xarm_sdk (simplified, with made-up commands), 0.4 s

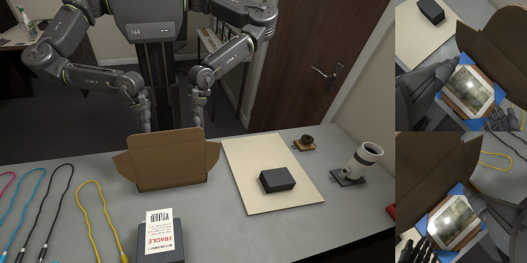R 531 -9 177, 18 79 -59, 31 -62 -72, 25, tips 47 87 62, 23 120 82, 4 130 85, -15 122 81, -34 103 71. L 532 53 179, 18 -78 -60, -31 -62 72, 25, tips 47 -87 62, 22 -121 81, 4 -129 86, -15 -121 82, -33 -103 72. Base. Camera 1018 5 650, -72 15 -68, 20 98 0
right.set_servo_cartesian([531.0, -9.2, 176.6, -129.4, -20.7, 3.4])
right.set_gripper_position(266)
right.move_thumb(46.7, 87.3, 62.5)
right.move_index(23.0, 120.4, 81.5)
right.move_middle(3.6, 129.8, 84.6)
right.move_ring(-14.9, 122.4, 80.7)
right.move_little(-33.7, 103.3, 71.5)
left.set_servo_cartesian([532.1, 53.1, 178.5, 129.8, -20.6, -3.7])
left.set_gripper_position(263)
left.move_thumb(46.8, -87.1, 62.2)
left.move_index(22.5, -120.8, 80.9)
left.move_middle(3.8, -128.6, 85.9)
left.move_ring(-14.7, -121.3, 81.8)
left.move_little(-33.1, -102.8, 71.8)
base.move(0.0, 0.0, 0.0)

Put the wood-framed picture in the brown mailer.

right.set_servo_cartesian([530.4, 4.3, 178.0, -127.7, -20.9, 3.3])
right.set_gripper_position(101)
right.move_thumb(46.7, 87.4, 62.5)
right.move_index(22.9, 120.4, 81.6)
right.move_middle(5.8, 117.2, 97.0)
right.move_ring(-14.0, 109.5, 92.7)
right.move_little(-33.8, 103.3, 71.5)
left.set_servo_cartesian([532.1, 52.2, 179.2, 127.6, -20.8, -3.3])
left.set_gripper_position(109)
left.move_thumb(46.4, -87.3, 62.2)
left.move_index(22.2, -120.1, 81.3)
left.move_middle(3.9, -116.8, 96.5)
left.move_ring(-12.7, -108.3, 93.8)
left.move_little(-34.1, -103.8, 70.8)
base.move(0.0, 0.9, 0.0)
